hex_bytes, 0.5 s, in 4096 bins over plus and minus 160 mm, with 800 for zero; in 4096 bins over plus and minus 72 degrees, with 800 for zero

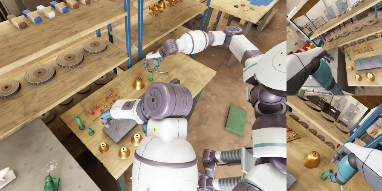R 82 870 980, -1 100 0, -81 0 58, 39, tips 21 28 153, 34 88 155, 9 88 154. L -37 531 299, 0 100 0, 94 0 -34, 119, tips 21 14 152, 30 -130 154, 6 -130 154. Base. Camera 992, 2 77 64, 100 -3 0

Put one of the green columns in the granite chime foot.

7DE7E3A048097F5800D5F80386980080078A7F9800791800800800800800800800000800800800800800800800800800800800800
